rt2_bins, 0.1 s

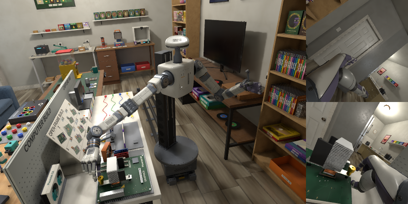R 351 -958 53, 45 -24 -86, 62 -60 50, 20, tips 15 22 124, 15 72 125, 6 43 74, -10 40 66, -22 40 59. L 621 32 250, -2 -98 17, -98 -1 -19, 96, tips 15 12 123, 21 -106 124, 4 -106 125, -13 -107 122, -28 -104 102. Base. Camera 1047 -1182 740, -68 60 -43, 69 72 -8

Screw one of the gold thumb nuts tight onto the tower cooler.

0 129 128 128 139 124 121 203 128 128 128 128 127 128 128 128 128 128 128 128 128 128 128 128 128 128 128 128 128 0 128 128 128 128 128 128 128 128 128 128 128 128 128 128 128 128 128 128
